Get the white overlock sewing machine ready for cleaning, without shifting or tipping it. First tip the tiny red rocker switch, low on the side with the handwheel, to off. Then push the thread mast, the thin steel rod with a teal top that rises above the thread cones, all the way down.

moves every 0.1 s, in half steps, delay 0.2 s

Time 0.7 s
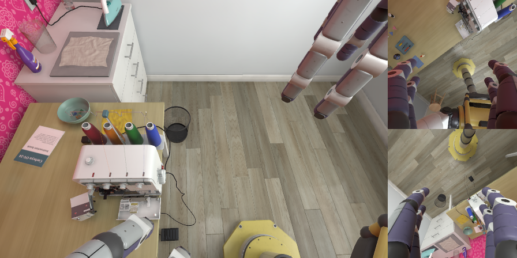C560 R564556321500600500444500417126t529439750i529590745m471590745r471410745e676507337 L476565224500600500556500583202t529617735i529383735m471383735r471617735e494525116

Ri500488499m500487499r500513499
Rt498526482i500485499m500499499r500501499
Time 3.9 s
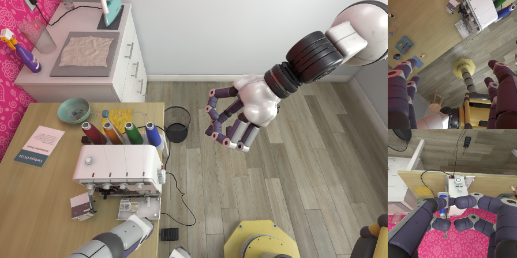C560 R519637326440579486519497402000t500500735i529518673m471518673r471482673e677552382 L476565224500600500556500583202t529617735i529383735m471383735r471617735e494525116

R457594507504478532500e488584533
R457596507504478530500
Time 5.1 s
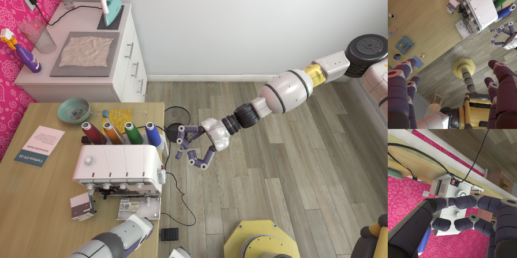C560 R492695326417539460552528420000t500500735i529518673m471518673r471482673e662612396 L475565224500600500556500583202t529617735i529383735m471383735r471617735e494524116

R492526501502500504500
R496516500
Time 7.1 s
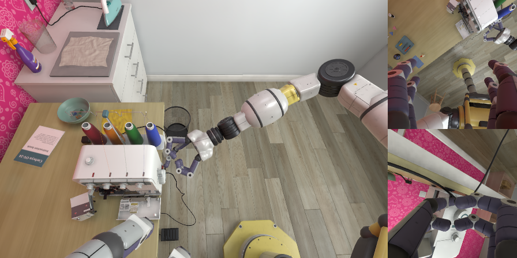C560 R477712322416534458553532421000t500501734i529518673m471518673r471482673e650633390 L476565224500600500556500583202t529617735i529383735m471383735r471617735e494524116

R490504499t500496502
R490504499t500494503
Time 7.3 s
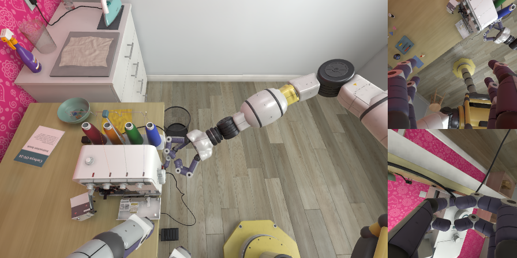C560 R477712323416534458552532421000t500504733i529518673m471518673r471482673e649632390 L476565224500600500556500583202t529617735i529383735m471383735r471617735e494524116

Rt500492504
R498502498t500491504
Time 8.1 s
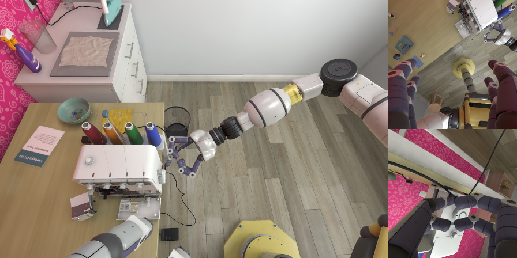C560 R482710322416535459552532421000t501494737i529518673m471518673r471482673e653633392 L475565224500600500556500583202t529617735i529383735m471383735r471617735e494524116

R523474522t500504498
R509484517t500502499
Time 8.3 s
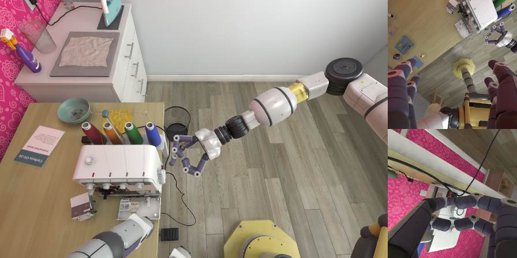C560 R487707323416535459552532421000t500497736i529518673m471518673r471482673e659633393 L476565224500600500556500583202t529617735i529383735m471383735r471617735e494524116

hold
hold
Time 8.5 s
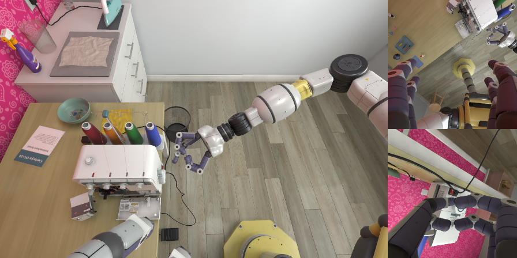C560 R489705325415534459551532421000t500499735i529518673m471518673r471482673e662630395 L476565224500600500556500583202t529617735i529383735m471383735r471617735e494524116

hold
R502486500
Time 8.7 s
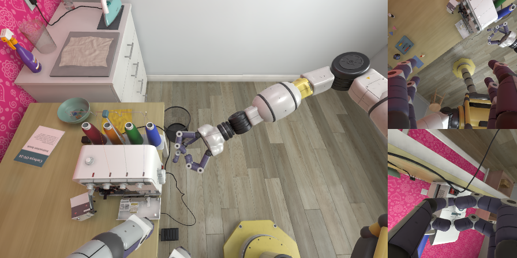C560 R489704325416534458552532421000t500500735i529518673m471518673r471482673e662628395 L476565224500600500556500583202t529617735i529383735m471383735r471617735e494524116

R506470496498502500500
R508450495498504500500
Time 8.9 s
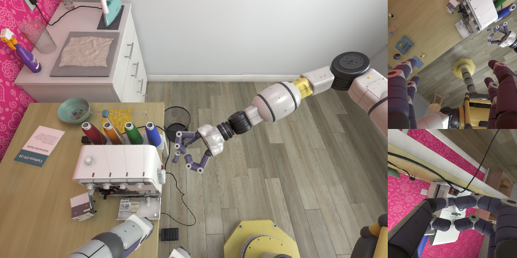C560 R489704325416534458552532421000t500500735i529518673m471518673r471482673e661627395 L476565224500600500556500583202t529617735i529383735m471383735r471617735e494524116

R509432491496506498500
R511414489496508498500
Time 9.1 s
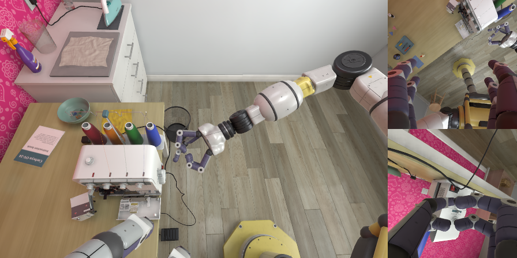C560 R490700325415534459551531420000t500500735i529518673m471518673r471482673e663626395 L476565224500600500556500583202t529617735i529383735m471383735r471617735e494524116

R511400487496510498500
R511398487494512496500e530482508
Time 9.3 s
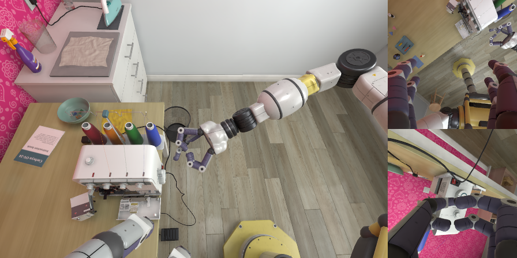C560 R490691324414534461549530418000t500500735i529518673m471518673r471482673e666625396 L475565224500600500556500583202t529617735i529383735m471383735r471617735e494524116

R509394489492512495500e522480506
R507398486492512495500
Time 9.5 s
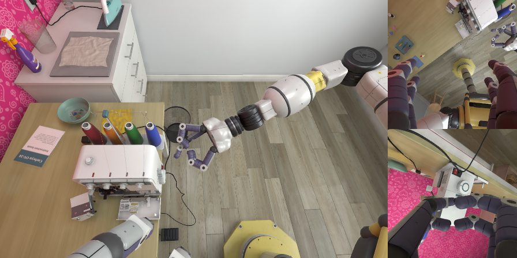C560 R492680323413535465546528416000t500500735i529518673m471518673r471482673e669623397 L476565224500600500556500583202t529617735i529383735m471383735r471617735e494524116

R503396488494514494500
R501392488495514492500
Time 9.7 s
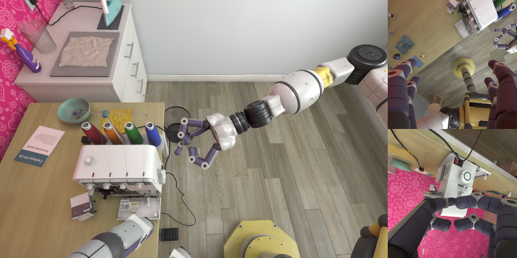C560 R493672322413536467543526413000t500500735i529518673m471518673r471482673e672621398 L476565224500600500556500583202t529617735i529383735m471383735r471617735e494524116

R499396488495514492500
R495394490495516492500
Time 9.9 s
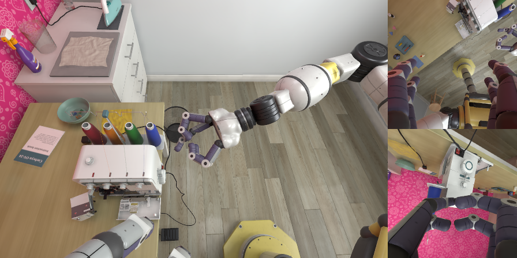C560 R493658321412538473537522410000t500500735i529518673m471518673r471482673e672617398 L476565224500600500556500583202t529617735i529383735m471383735r471617735e494524116

R491394491495516490500
R485394491495514488500
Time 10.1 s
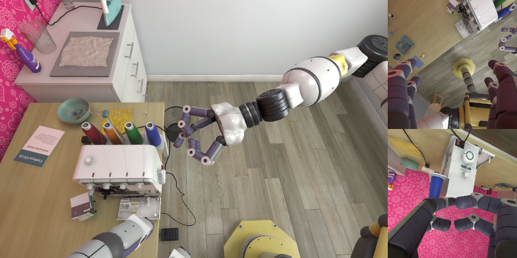C560 R493649320411540476534519408000t500500735i529518673m471518673r471482673e671611398 L476565224500600500556500583202t529617735i529383735m471383735r471617735e494524116

R480394493497514486500
R472396494497514486500e454402469
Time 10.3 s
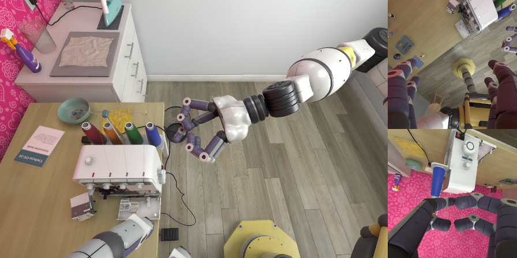C560 R492635320412543481527515405000t500500735i529518673m471518673r471482673e668603397 L476565224500600500556500583202t529617735i529383735m471383735r471617735e494524116

R464396498497514486500
R454402499499514484500
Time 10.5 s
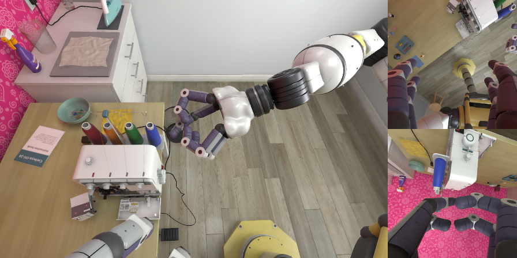C560 R490624319413548485523512404000t500500735i529518673m471518673r471482673e664594394 L476565224500600500556500583202t529617735i529383735m471383735r471617735e494524116

R444410502499514486500
R427422505499514488500
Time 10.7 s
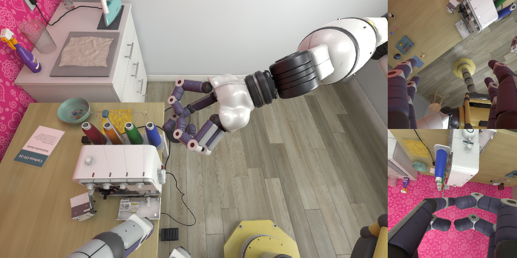C560 R486613319416552489519510402000t500500735i529518673m471518673r471482673e659584391 L476565224500600500556500583202t529617735i529383735m471383735r471617735e494524116

R413436510499512488500e414442438
R403460513501510490500
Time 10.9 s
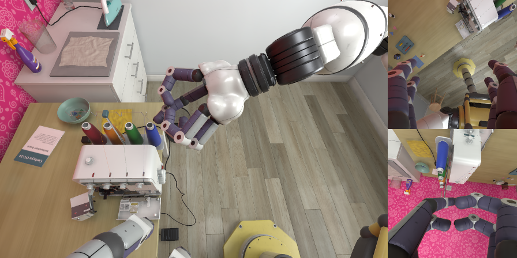C560 R480603320418557492515508401000t500500735i529518673m471518673r471482673e652576386 L476565224500600500556500583202t529617735i529383735m471383735r471617735e494524116

R399478515501510492500
R403502517502508496500
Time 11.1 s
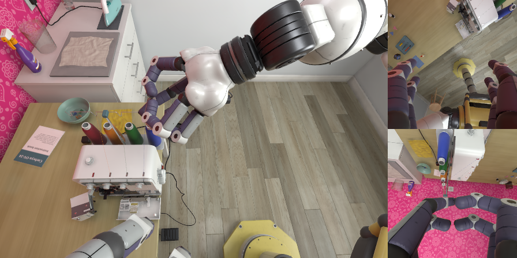C560 R470597321421562494512506401000t500500735i529518673m471518673r471482673e642570379 L476565224500600500556500583202t529617735i529383735m471383735r471617735e494524116

R411512518
R429518517e452512471
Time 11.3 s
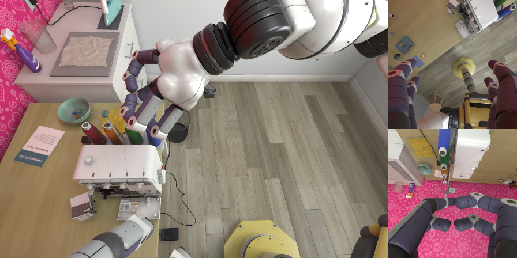C560 R460596322424565496510505401000t500500735i529518673m471518673r471482673e632568372 L476565224500600500556500583202t529617735i529383735m471383735r471617735e494524116

R445518516502504506500
R461514511
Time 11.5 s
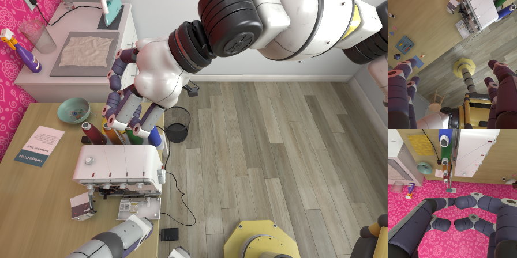C560 R450598323425566496510506401000t500500735i529518673m471518673r471482673e623569366 L475565224500600500556500583202t529617735i529383735m471383735r471617735e494524116

R474512506
R486508505
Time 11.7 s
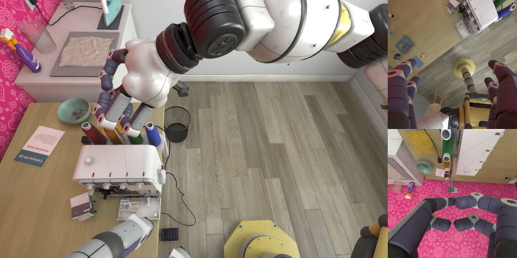C560 R445599325425566497509505401000t500500735i529518673m471518673r471482673e619570363 L476565224500600500556500583202t529617735i529383735m471383735r471617735e494524116

hold
hold
